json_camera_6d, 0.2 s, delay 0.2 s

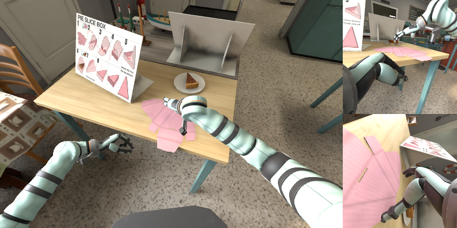R 25 -17 661, 22 22 95, -80 -53 30, 81, tips 13 -22 96, 18 101 97, 3 102 97. L -164 138 604, 79 51 34, -38 84 -39, 0, tips 13 -30 104, 14 -46 105, 5 -36 62. Base. Head -6 45. Camera 557, 1 -61 -79
{"right": {"position": [0.025, -0.017, 0.661], "rotation": [-0.566, 0.823, -0.060, -0.796, -0.526, 0.300], "gripper": 0.081, "thumb": [0.013, -0.022, 0.096], "index": [0.018, 0.101, 0.097], "middle": [0.003, 0.102, 0.097]}, "left": {"position": [-0.164, 0.138, 0.604], "rotation": [0.486, -0.175, -0.856, -0.378, 0.842, -0.386], "gripper": 0.000, "thumb": [0.013, -0.030, 0.104], "index": [0.014, -0.046, 0.105], "middle": [0.005, -0.036, 0.062]}, "base": [0.000, 0.000, 0.000], "head": [-0.105, 0.784]}

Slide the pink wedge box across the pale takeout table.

{"right": {"position": [0.023, -0.019, 0.673], "rotation": [-0.508, 0.861, -0.038, -0.818, -0.468, 0.335], "gripper": 0.081, "thumb": [0.013, -0.023, 0.096], "index": [0.018, 0.101, 0.097], "middle": [0.003, 0.102, 0.097]}, "left": {"position": [-0.164, 0.138, 0.604], "rotation": [0.486, -0.175, -0.857, -0.378, 0.842, -0.386], "gripper": 0.000, "thumb": [0.013, -0.031, 0.104], "index": [0.013, -0.048, 0.105], "middle": [0.005, -0.036, 0.062]}, "base": [0.000, 0.000, 0.000], "head": [-0.104, 0.784]}
